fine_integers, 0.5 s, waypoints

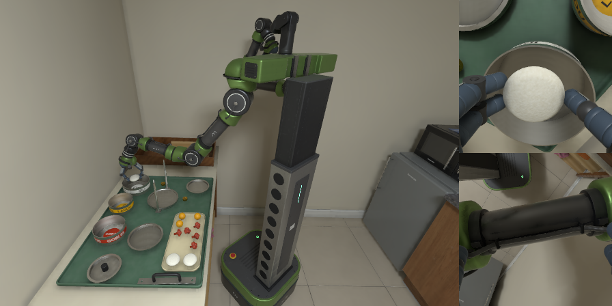R 276 -196 1513, 0 0 -100, 100 0 0, 126, tips 0 -75 146, 12 74 147, -12 74 147. L 551 587 935, -5 -12 -99, 30 94 -13, 52, tips 0 35 145, 12 -34 147, -12 -35 147. Base. Camera -605 895 1697, 65 -59 -48, -66 -75 3
27609,-19580,151345,-22207,-22205,49,12610,0,-7483,14560,1151,7361,14675,-1151,7362,14675,55102,58679,93545,-4793,-30713,1941,5207,0,3466,14541,1151,-3432,14662,-1152,-3470,14666,0,0,0

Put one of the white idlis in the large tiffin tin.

27589,-19570,151351,-22206,-22204,28,12610,0,-7483,14560,1152,7360,14675,-1152,7360,14675,60926,55407,93329,-5914,-30516,2179,3710,0,3164,14442,1152,-3151,14641,-1151,-3238,14586,0,-8,-3
